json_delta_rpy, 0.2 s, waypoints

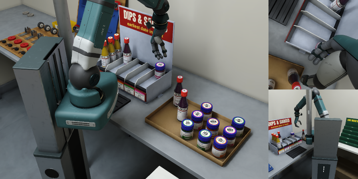R 324 370 276, 40 -43 -81, -48 66 -58, 37, tips 15 22 124, 24 74 125, 6 74 125. Base. Camera 390 -868 963, -14 80 -58, 99 15 -3

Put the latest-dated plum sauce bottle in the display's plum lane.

{"arm": {"position": {"x": -53.4, "y": 31.4, "z": 9.6}, "rotation": {"roll": 2.0, "pitch": -0.3, "yaw": -3.5}, "grip": 0.41, "thumb": {"thumb_x": -0.1, "thumb_y": -2.7, "thumb_z": -0.2}, "index": {"index_x": 0.0, "index_y": -0.1, "index_z": 1.0}, "middle": {"middle_x": -0.8, "middle_y": 0.6, "middle_z": 0.0}}}
